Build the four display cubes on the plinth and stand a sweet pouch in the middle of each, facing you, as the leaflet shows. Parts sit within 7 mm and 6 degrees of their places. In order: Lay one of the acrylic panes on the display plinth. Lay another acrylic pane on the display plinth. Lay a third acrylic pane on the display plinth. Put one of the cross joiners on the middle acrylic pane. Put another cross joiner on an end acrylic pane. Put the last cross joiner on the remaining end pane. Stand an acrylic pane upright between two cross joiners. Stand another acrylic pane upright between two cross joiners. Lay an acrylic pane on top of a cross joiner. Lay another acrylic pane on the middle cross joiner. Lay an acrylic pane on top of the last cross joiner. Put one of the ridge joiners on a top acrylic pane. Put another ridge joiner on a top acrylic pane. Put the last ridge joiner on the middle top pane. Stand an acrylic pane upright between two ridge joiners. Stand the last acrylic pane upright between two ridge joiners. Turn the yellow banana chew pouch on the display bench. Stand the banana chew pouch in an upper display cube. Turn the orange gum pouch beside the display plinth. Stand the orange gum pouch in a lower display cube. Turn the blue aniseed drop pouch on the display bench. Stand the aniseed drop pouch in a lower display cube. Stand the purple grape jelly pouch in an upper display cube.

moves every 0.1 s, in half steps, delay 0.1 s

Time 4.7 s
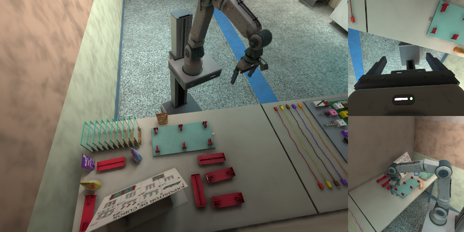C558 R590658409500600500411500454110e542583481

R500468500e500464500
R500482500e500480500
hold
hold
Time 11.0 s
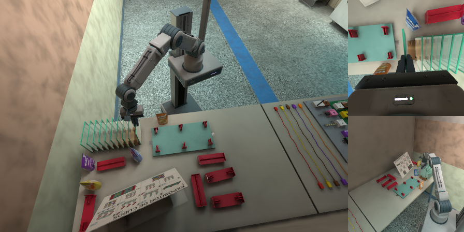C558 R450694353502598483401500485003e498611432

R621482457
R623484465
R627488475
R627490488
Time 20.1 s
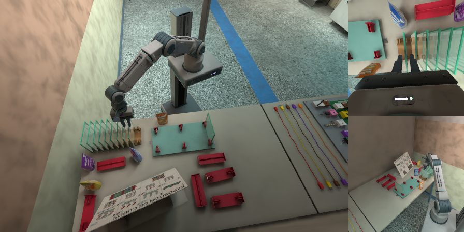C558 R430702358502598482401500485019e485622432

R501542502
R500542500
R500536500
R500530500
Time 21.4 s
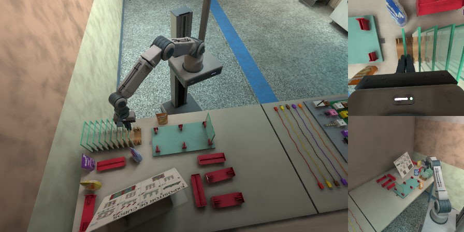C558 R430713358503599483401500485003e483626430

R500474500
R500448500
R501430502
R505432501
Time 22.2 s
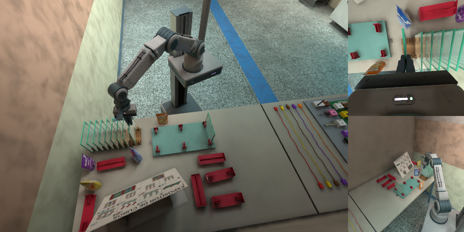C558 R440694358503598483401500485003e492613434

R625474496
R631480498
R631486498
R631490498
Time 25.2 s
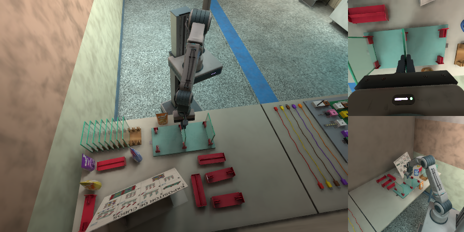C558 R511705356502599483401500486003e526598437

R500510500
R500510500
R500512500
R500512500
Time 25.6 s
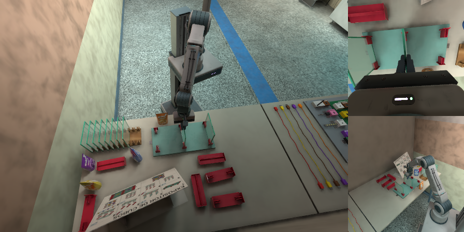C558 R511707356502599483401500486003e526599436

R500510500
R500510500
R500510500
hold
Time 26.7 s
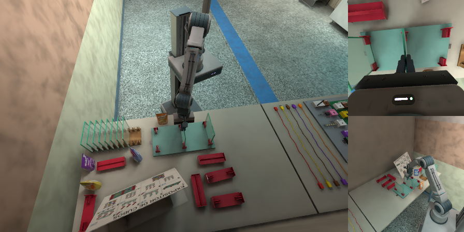C558 R511710356502599483401500486014e526600435

hold
hold
R500496500
R500474500
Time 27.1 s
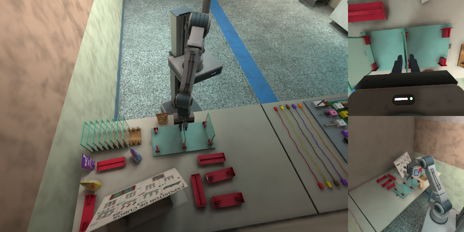C558 R511710356502599483401500486019e526600435

R500450500
R497438502
R489442502
R459452501
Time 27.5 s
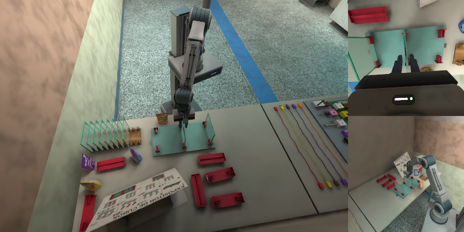C558 R511700356502599483401500486019e526597439

R426460499500498500500
R393470502
R375478501
R367486501
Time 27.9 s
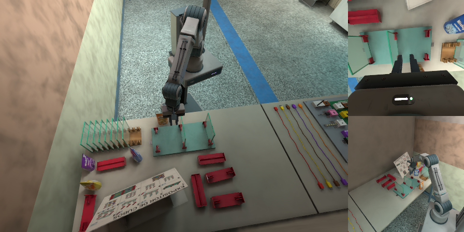C558 R491692356503599483401500485019e518596440

R364490501
R364496501
R364498501
R367502501
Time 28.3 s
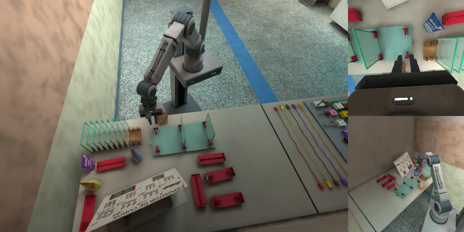C558 R466691356503599483401500485019e508601438

R367506501
R367514501
R369520502
R387526501
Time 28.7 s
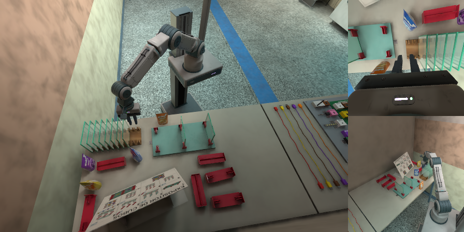C558 R435693356503599483401501485019e488618433

R410532501
R449538500
R479538500
R497524499
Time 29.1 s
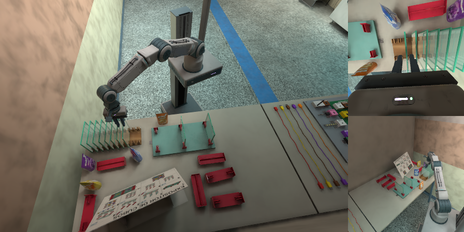C558 R422700356503598483401500485019e479630431

hold
hold
hold
R500500500
hold
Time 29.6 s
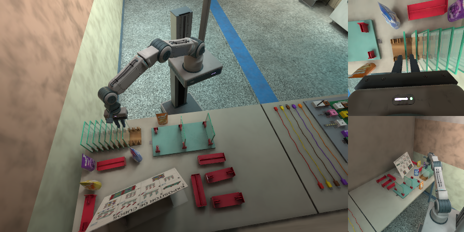C558 R422702356503598483401500485019e479630431

hold
R500514500
R500530500
R500542500
R500542500
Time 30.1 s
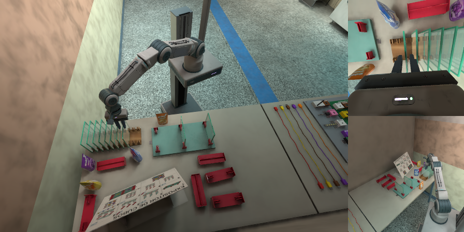C558 R422707356503599483401500485019e478632430

R501536502
R501528502
hold
R500504500
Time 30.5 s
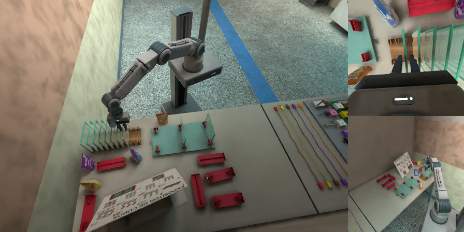C558 R422713357503599483401500485019e478633430

hold
R500500500500500500480
hold
hold
hold
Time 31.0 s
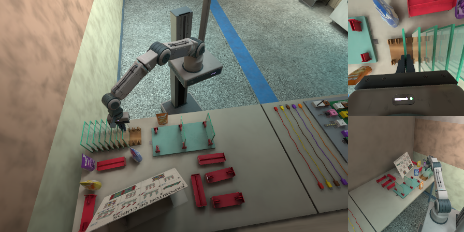C558 R422713357503598483401500485003e478633430

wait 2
R500474500
R500444500
R503408501
R507392500
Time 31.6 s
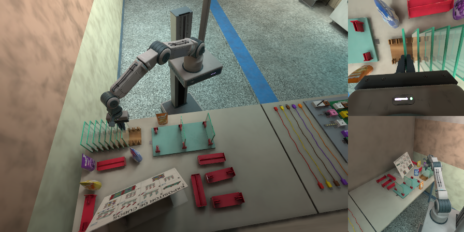C558 R422708356503598483401500485003e478632430

R524382498
R545388494
R572406488
R593432485
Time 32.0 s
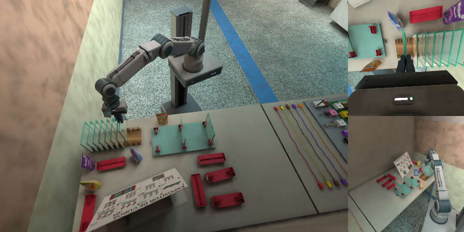C558 R426685356503598483401500485003e482623433

R613466483
R623494484
R624528483
R614552482
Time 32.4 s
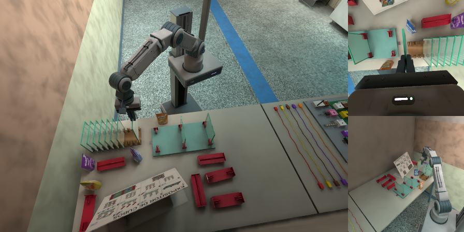C558 R452677352502598483401500485003e500607436

R590576484
R564586490
R535582496
R513564499
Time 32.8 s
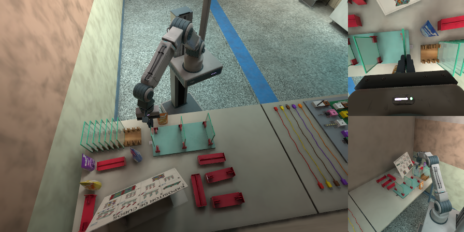C558 R468691350502599483401500485003e506606434

R500536500
R498512501
hold
hold
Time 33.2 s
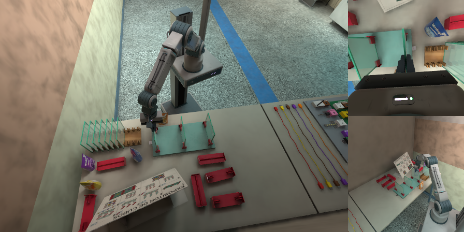C558 R469700350503599483401500485003e505608432

R500500500
hold
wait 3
R501502502500502500500
R501504502
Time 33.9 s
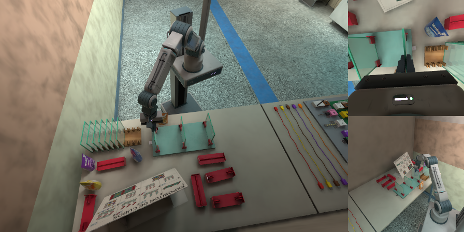C558 R469700350503599483401500485003e505608432

R503506501
R500508500
R500510500
R500510500
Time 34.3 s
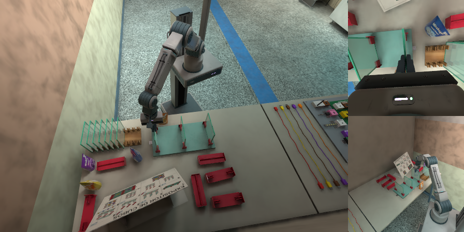C558 R470701350503599483401500486003e506608432

R500510500
R500510500
R500512500
R500512500
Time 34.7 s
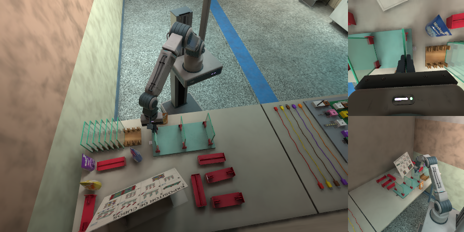C558 R470703350503599483401500486003e505609431

R500512500
R500510500
R500510500
R500510500
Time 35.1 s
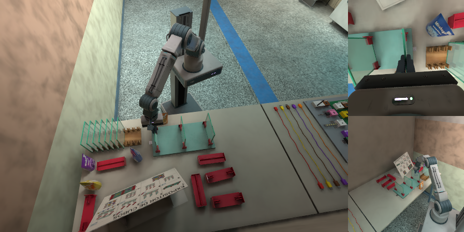C558 R470706350503599483401500486003e505610430

R500512500
R500512500
R500512500
R500510500
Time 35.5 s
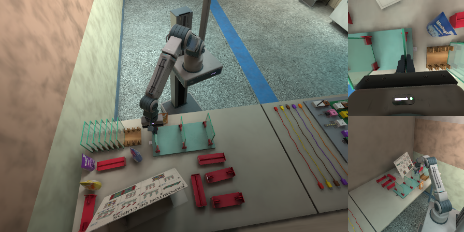C558 R470709350503599483401500486003e504611429

R501508502
hold
hold
hold
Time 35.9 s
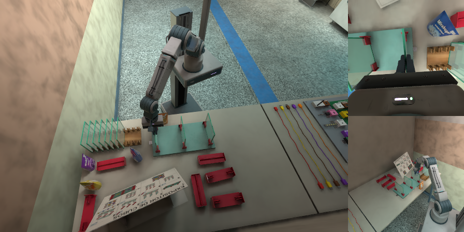C558 R470710350502599483401500486003e504611429

R500504500500500500516
hold
hold
hold
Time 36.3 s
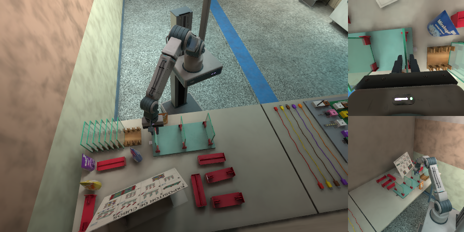C558 R470710350502599483401500486019e504611429

R500486500
R500462500
R500432500500500500540
R501406502500500500540
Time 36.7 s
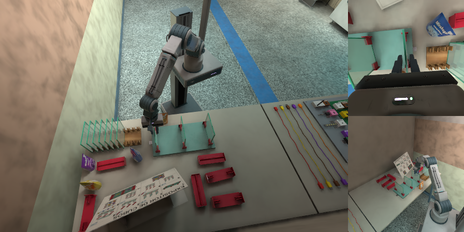C558 R470705350502599483401500486021e505610430

R501390502500500500540
R500384500500500500522
R500396500
R502418499
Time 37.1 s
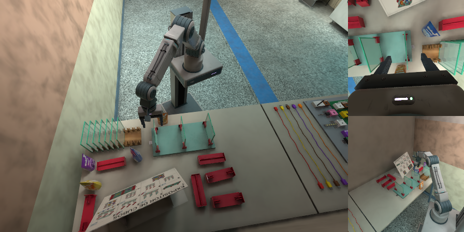C558 R470683350502598483401500486082e507604435

R502450499
R500478500
hold
hold
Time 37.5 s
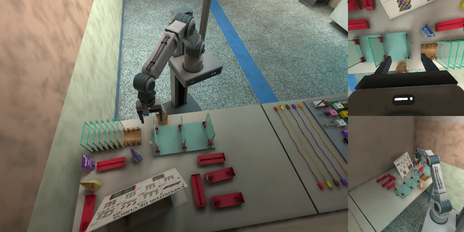C558 R470674350502599483401500486082e508602437

hold
B504500497
B514500489
B530499476
B544498463
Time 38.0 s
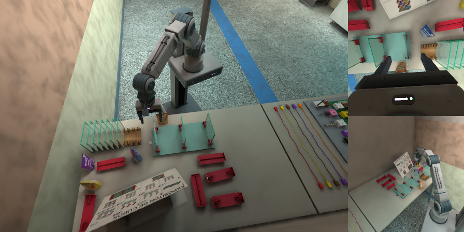C558 R468674348502598483401500488082e508602433

R500502496 B555498455
B560497453
B560497453
B554498457
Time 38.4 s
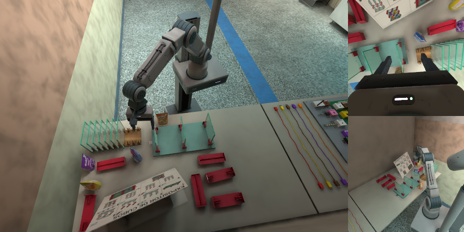C558 R459674338500598483400500499082e508602419

B544499467
B530499477
B515500487
R500498504 B504500501
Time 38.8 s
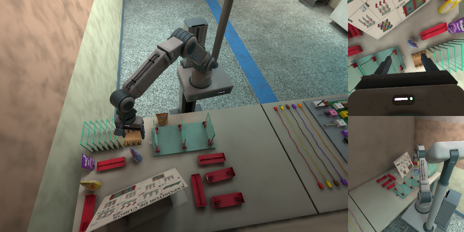C558 R448674327498599483400500510082e506602403

R502498503 B502500514
B506500525
R504502495 B511500535
R504502495 B515500544
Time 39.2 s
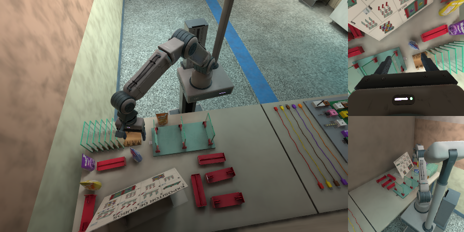C558 R455674322499598483400500506082e511602399

B518501553
B520501562
B522501569
R502500499 B524501574
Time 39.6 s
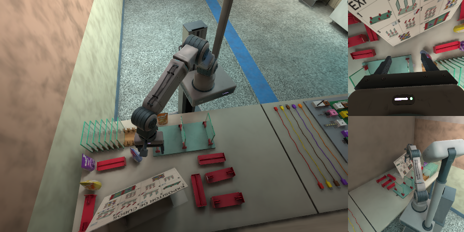C558 R482674303502599483400500490082e526602388

B526502579
B527502584
R503498501 B527502586
R503498501 B527502586
